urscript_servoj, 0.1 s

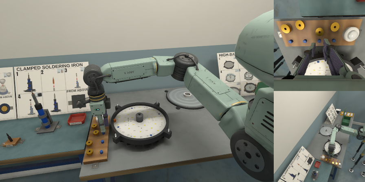R joints -5 106 -90 94 -74 89 11, 546 423 64, 0 0 -100, 100 -3 0, 24. Torso joints 590. Base. Camera 51 324 493, 88 -11 -47, -14 -99 -4
servoj([-0.0794, 1.8486, -1.5674, 1.6482, -1.2935, 1.5545, 0.1850])
rq_move(204)
set_torso([0.590])
set_base([0.000, 0.000, 0.0000])

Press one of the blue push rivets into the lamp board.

servoj([-0.0784, 1.8490, -1.5676, 1.6488, -1.2929, 1.5545, 0.1872])
